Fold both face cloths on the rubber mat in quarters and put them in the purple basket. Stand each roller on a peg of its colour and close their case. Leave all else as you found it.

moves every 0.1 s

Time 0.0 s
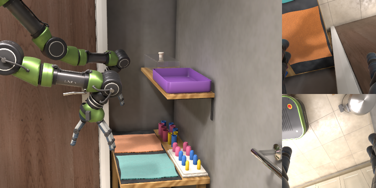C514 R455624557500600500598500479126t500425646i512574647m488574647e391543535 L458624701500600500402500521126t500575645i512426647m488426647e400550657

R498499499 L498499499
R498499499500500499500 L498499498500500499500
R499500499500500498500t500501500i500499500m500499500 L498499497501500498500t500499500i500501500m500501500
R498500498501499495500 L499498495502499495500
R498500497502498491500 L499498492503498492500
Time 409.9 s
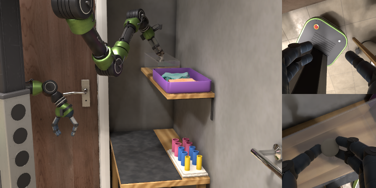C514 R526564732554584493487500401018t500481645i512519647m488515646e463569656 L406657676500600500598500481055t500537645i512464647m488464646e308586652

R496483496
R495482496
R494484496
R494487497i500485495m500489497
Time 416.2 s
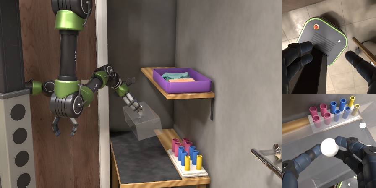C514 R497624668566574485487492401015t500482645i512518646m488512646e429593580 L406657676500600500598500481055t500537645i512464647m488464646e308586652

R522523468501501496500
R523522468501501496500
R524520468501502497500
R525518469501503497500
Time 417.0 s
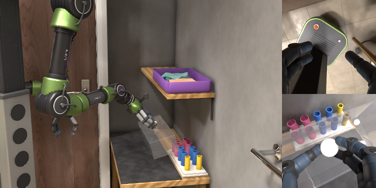C514 R514637649570569482480494402015t500482645i512518646m488512646e417591575 L406657676500600500598500481055t500537645i512464647m488464646e308586652

R516506485500503497500
R512504489
R508502492500501498500
R504500495
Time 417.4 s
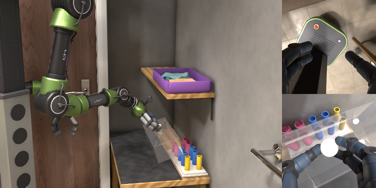C514 R518638645572567480478495403015t500482645i512518646m488512646e415591577 L406657676500600500598500481055t500537645i512464647m488464646e308586652

hold
R500499499
hold
hold
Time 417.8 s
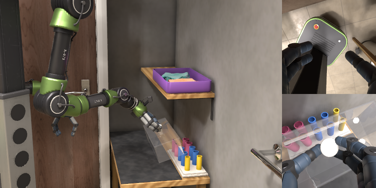C514 R519638645572567480478495403015t500482645i512518646m488512646e415591577 L406657676500600500598500481055t500537645i512464647m488464646e308586652

hold
hold
hold
R499499500
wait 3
R501499500
R503499500
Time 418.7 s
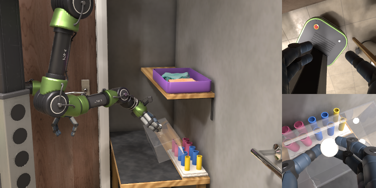C514 R519638645572567480478495403015t500482645i512518646m488512646e415591577 L406657676500600500598500481055t500537645i512464647m488464646e308586652

R507500501
R511500501
R515501501
R518501501
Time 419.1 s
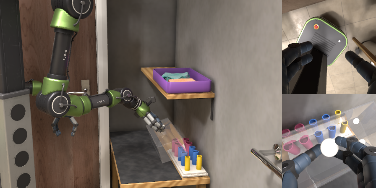C514 R523639645572567480478495403015t500482645i512518646m488512646e416592580 L406657676500600500598500481055t500537645i512464647m488464646e308586652

R520502502
R521502502500499499500
R522502502t500513495m500491496
R522502503
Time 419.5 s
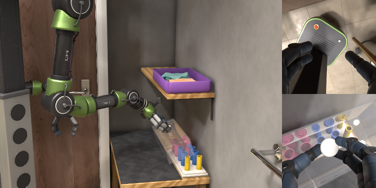C514 R530640646572566481478495402015t500482645i512518646m488512646e419593585 L406657676500600500598500481055t500537645i512464647m488464646e308586652

R521502503
R521502503
R521503503
R521503504
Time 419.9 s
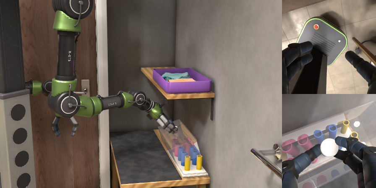C514 R538641647572566481479495402015t500482645i512518646m488512646e424594590 L406657676500600500598500481055t500537645i512464647m488464646e308586652

R521503503500500500500
R520504503500500501500
R517508502500500503500
R513512502500500504500
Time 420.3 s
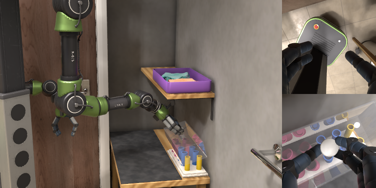C514 R545644648571568480479494402015t500482645i512518646m488512646e429595594 L406657676500600500598500481055t500537645i512464647m488464646e308586652

R509514502499500505500
R506513501499500506500
R505511501499500507500
R504510500499500507500
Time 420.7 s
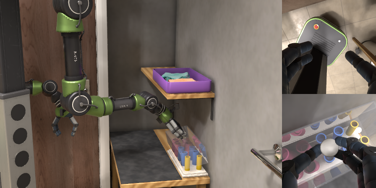C514 R547649649566573480479492403015t500482645i512518646m488512646e434595597 L406657676500600500598500481055t500537645i512464647m488464646e308586652

R504509501499500507500
R504508500499500506500
R503507500500500505500
R502505500500500504500
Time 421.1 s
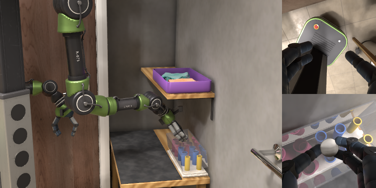C514 R549653649560577479480489403015t500482645i512518646m488512646e438595600 L406657676500600500598500481055t500537645i512464647m488464646e308586652

R501503500
R501501500500500502500
hold
hold
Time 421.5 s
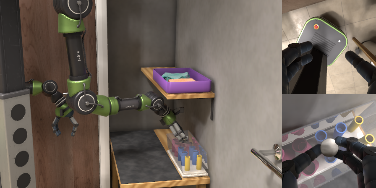C514 R549654649558578479480489403015t500482645i512518646m488512646e440595600 L406657676500600500598500481055t500537645i512464647m488464646e308586652

hold
hold
Rm500492497
R498498499
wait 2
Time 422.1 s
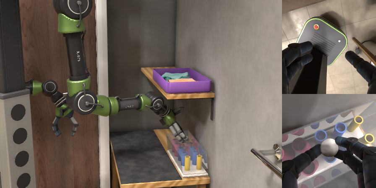C514 R549653649558578479480489403015t500482645i512518646m488512646e439595600 L406657676500600500598500481055t500537645i512464647m488464646e308586652

hold
hold
R500499500
R501501500499500502500
R501502500499499503500
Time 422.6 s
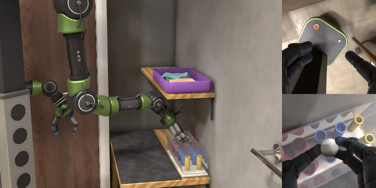C514 R550654649557579479480488403015t500482645i512518646m488512646e440595601 L406657676500600500598500481055t500537645i512464647m488464646e308586652

R502503500499499503500
R502504500500500503500
R502504500500500504500
R502503500500500504500
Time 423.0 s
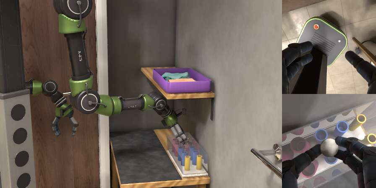C514 R550656649554581479481487403015t500482645i512518646m488512646e442595602 L406657676500600500598500481055t500537645i512464647m488464646e308586652

R502503499500500503500
R501503499499500503500
R501502500
hold
